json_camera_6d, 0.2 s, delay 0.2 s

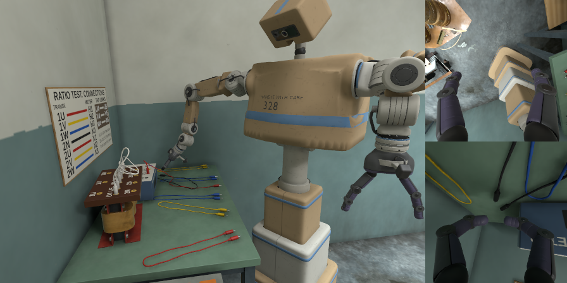R -295 157 1398, -62 70 35, -13 35 -93, 25, tips 0 -21 130, 0 21 130. L 399 161 550, 3 97 24, -96 -4 28, 126, tips 0 75 146, 0 -74 147. Base. Camera 531, -3 -97 -23
{"right": {"position": [-0.295, 0.157, 1.398], "rotation": [0.777, 0.616, 0.129, -0.127, 0.354, -0.927], "gripper": 0.025, "thumb": [0.000, -0.021, 0.130], "index": [0.000, 0.021, 0.130]}, "left": {"position": [0.399, 0.161, 0.550], "rotation": [-0.281, 0.235, -0.931, -0.959, -0.039, 0.280], "gripper": 0.126, "thumb": [0.000, 0.075, 0.146], "index": [0.000, -0.074, 0.147]}, "base": [0.000, 0.000, 0.000]}

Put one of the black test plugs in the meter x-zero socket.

{"right": {"position": [-0.295, 0.166, 1.407], "rotation": [0.750, 0.658, -0.065, -0.285, 0.233, -0.930], "gripper": 0.025, "thumb": [0.000, -0.021, 0.130], "index": [0.000, 0.020, 0.130]}, "left": {"position": [0.399, 0.161, 0.550], "rotation": [-0.281, 0.234, -0.931, -0.959, -0.039, 0.280], "gripper": 0.126, "thumb": [0.000, 0.075, 0.146], "index": [0.000, -0.074, 0.147]}, "base": [0.000, 0.000, 0.000]}
